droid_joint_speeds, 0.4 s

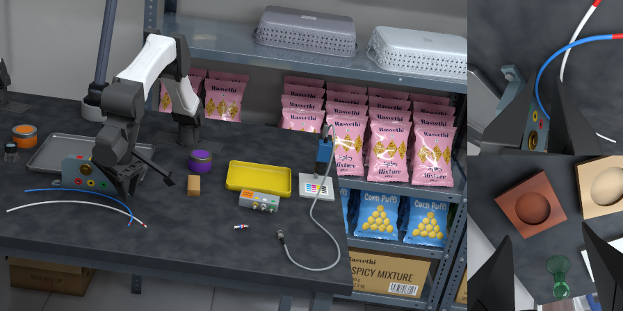R joints 0 26 74 81 89 1, 399 -293 118, -1 2 -100, 2 100 2, 75. L joints 3 42 64 87 77 -108, 463 278 43, -24 -22 -95, 92 -36 -15, 20. Camera 1600 702 774, -88 -15 -45, -22 97 11

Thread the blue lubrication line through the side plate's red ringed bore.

[0.00, 0.00, 0.00, 0.00, 0.00, 0.00, 0.00, 0.05, 0.00, 0.21, -0.12, 0.07, -0.09, 0.73]
